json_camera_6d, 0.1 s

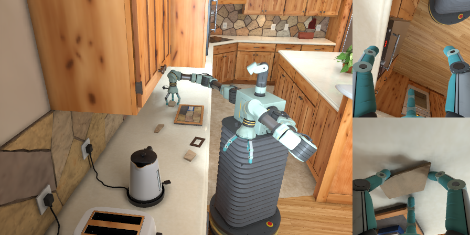R -28 -131 2264, -1 90 44, 85 -23 48, 84, tips 0 -58 147, 42 24 147, -39 22 147. L 329 177 1337, -15 93 33, 66 -15 74, 142, tips 0 82 147, 71 -41 147, -71 -41 147. Base. Camera 891, 1 -90 -44
{"right": {"position": [-0.028, -0.131, 2.264], "rotation": [-0.532, -0.379, 0.757, 0.846, -0.228, 0.481], "gripper": 0.084, "thumb": [0.000, -0.058, 0.147], "index": [0.042, 0.024, 0.147], "middle": [-0.039, 0.022, 0.147]}, "left": {"position": [0.329, 0.177, 1.337], "rotation": [-0.737, -0.324, 0.592, 0.659, -0.153, 0.736], "gripper": 0.142, "thumb": [0.000, 0.082, 0.147], "index": [0.071, -0.041, 0.147], "middle": [-0.071, -0.041, 0.147]}, "base": [0.000, 0.000, 0.000]}

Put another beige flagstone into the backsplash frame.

{"right": {"position": [-0.028, -0.131, 2.264], "rotation": [-0.532, -0.379, 0.757, 0.846, -0.228, 0.481], "gripper": 0.078, "thumb": [0.000, -0.058, 0.147], "index": [0.038, 0.022, 0.147], "middle": [-0.034, 0.020, 0.147]}, "left": {"position": [0.329, 0.178, 1.337], "rotation": [-0.737, -0.326, 0.592, 0.659, -0.154, 0.736], "gripper": 0.142, "thumb": [0.000, 0.082, 0.147], "index": [0.071, -0.041, 0.147], "middle": [-0.071, -0.041, 0.147]}, "base": [0.000, 0.000, 0.000]}
